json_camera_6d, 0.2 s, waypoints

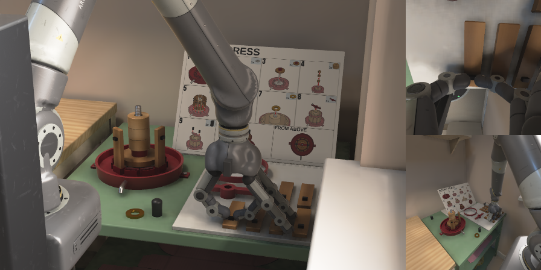R 61 170 1393, 0 93 36, 97 8 -21, 6, tips 0 -17 157, 30 117 163, 0 12 160, -30 118 163. Base. Camera 683, 1 -93 -36
{"arm": {"position": [0.061, 0.170, 1.393], "rotation": [0.226, -0.349, 0.909, 0.974, 0.076, -0.213], "gripper": 0.006, "thumb": [0.000, -0.017, 0.157], "index": [0.030, 0.117, 0.163], "middle": [0.000, 0.012, 0.160], "ring": [-0.030, 0.118, 0.163]}, "base": [0.000, 0.000, 0.000]}

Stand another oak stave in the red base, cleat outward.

{"arm": {"position": [0.061, 0.164, 1.391], "rotation": [0.227, -0.349, 0.909, 0.974, 0.076, -0.213], "gripper": 0.002, "thumb": [0.000, -0.017, 0.157], "index": [0.030, 0.117, 0.164], "middle": [0.000, 0.009, 0.159], "ring": [-0.030, 0.117, 0.164]}, "base": [0.000, 0.000, 0.000]}
